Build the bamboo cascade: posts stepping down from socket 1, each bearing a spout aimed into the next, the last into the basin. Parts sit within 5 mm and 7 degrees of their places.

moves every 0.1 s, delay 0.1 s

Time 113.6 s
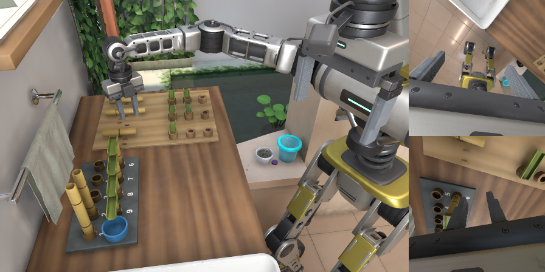C540 R440650460503600496580501560034e505599491 L547569345500600500446500584110e615538342

R503508530509486508500
R503508530508486508500
R502508530507485509500
R501508530507485509500
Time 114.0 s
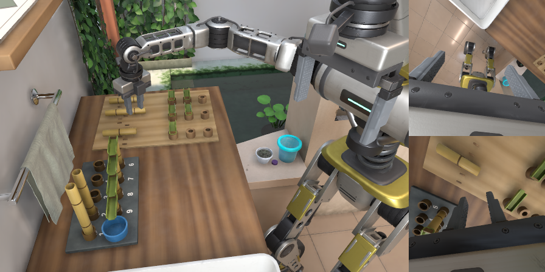C540 R441654473489599508564501577034e511600502 L547569345500600500446500584110e615538342

R502509529507486509500
R502510528506486510500
R501510528505486511500
R501510528505485511500
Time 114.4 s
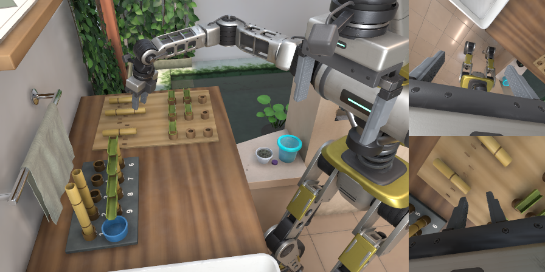C540 R442658486472595513545500589034e520604513 L547569345500600500446500584110e615538342

R501510527504485510500
R501510526503486511500
R500511525503486511500
R499512525502485511500
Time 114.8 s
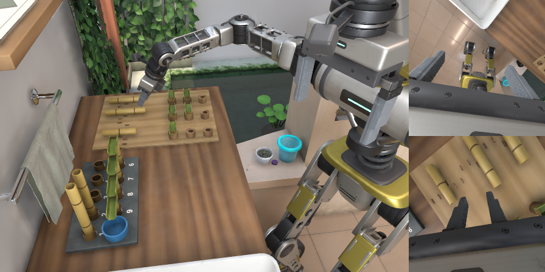C540 R442662498454588511523500597034e532607523 L547569345500600500446500584110e615538342

R498515524501485512500e526507512
R497517521500486512500
R494518514500486511500
R492517509500488510500
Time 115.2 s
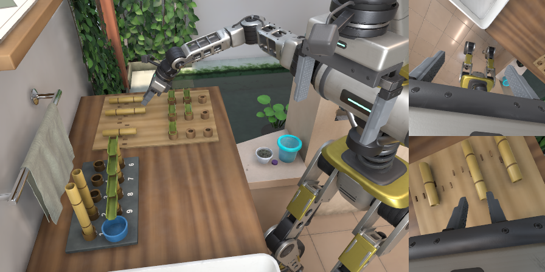C540 R441669508438578500501500600034e543609529 L547569345500600500446500584110e615538342

R494510504500493506500
hold
hold
R500500500
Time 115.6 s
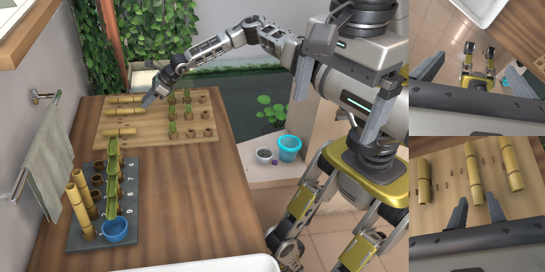C540 R439674511431572492489500599034e543609529 L547569345500600500446500584110e615538342

R499501500
R493507499
R487512498499500501500
R486514498
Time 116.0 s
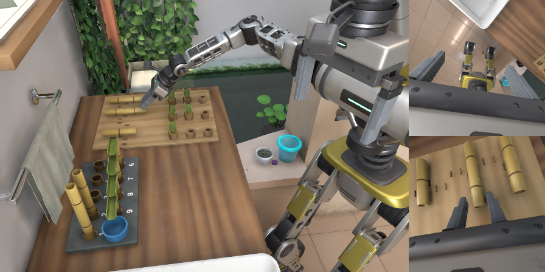C540 R437676510431572492489500599034e541609528 L547569345500600500446500584110e615538342

R487514499
R490510499
R494506499
R497503500
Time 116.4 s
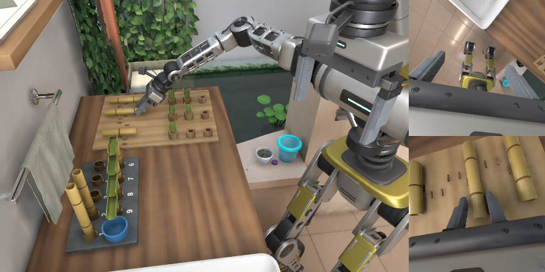C540 R432681510431572492489501599034e534608524 L547569345500600500446500584110e615538342

R499502500
hold
hold
hold
R500500500500500500476
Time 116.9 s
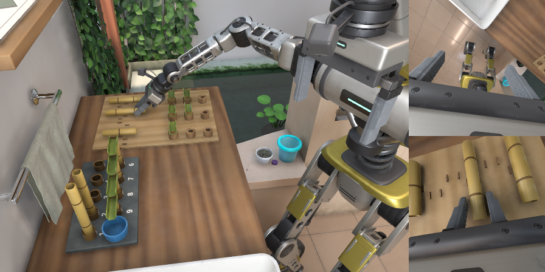C540 R431682510431572492489501599034e532608523 L547569345500600500446500584110e615538342

hold
hold
hold
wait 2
R500486500
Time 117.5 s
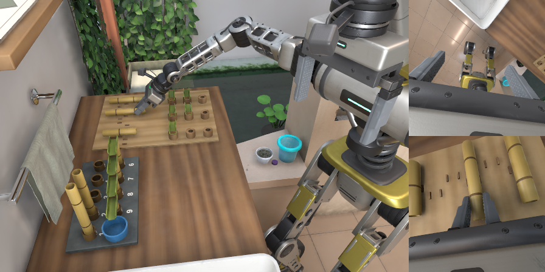C540 R431682510431572492489501599022e532608523 L547569345500600500446500584110e615538342

R501472499500501499500
R506466495500506495500
R510467490500512493500
R511471487500516492500
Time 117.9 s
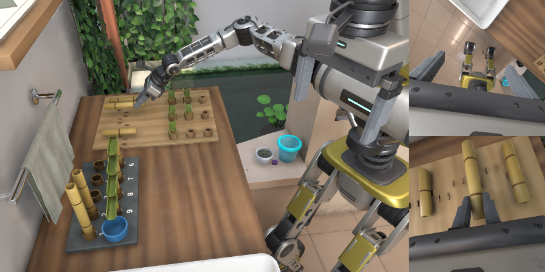C540 R433672509433574494493501600022e536608525 L547569345500600500446500584110e615538342

R511476486500517492500
R511479484499517491500
R510481482498517491500
R509482481498517491500
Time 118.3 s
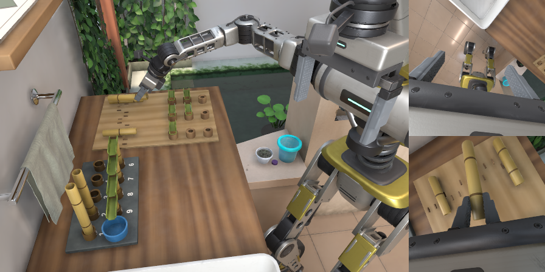C540 R438660503443582510518501598022e535607525 L547569345500600500446500584110e615538342

R508482480497516491500
R507483479496515490500
R507483479496515490500
R506483478495515490500
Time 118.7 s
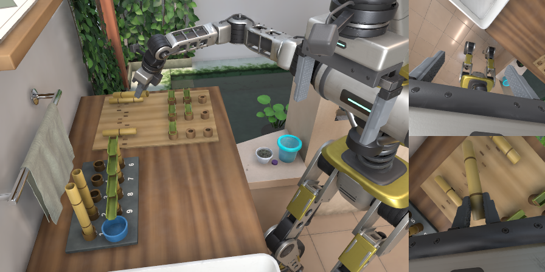C540 R441652494459589518542501591022e527605519 L547569345500600500446500584110e615538342

R505483478494515490500
R504483477493514490500
R503484477492514490500
R502484476492514491500
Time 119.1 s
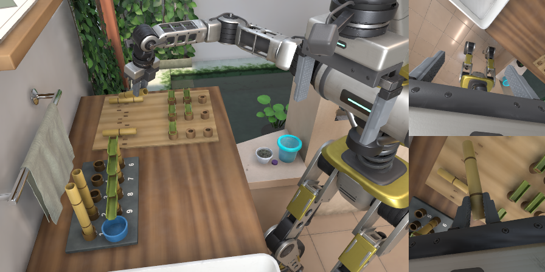C540 R444645484478596517562500579022e518601511 L547569345500600500446500584110e615538342

R502484476491514491500
R501484476490513492500e486487480
R500485475490513492500e488488480
R500484475490513492500
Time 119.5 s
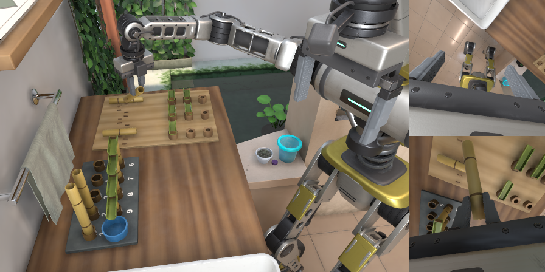C540 R445636472496600505579500562022e510596499 L547569345500600500446500584110e615538342

R499486475489513493500
R498486475488512494500
R498486475487512494500
R497486475487513494500
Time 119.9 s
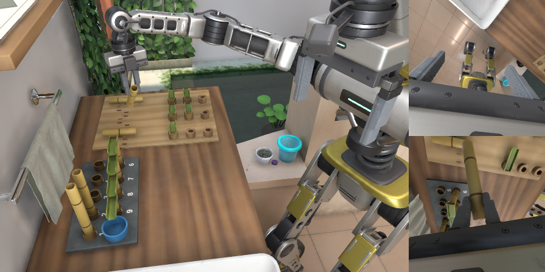C540 R445631462505599490588500547022e507594493 L547569345500600500446500584110e615538342

R495486475487513495500
R495487475487512496500
R495488475487512496500
R494489476486512497500
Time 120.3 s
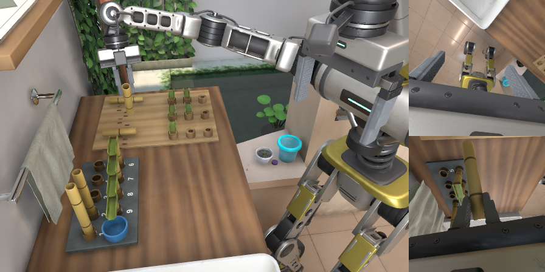C540 R443624449509594466596500527022e504593486 L547569345500600500446500584110e615538342

R492489477486512498500
R492490478486512498500
R492490477486512499500
R491491478486513500500
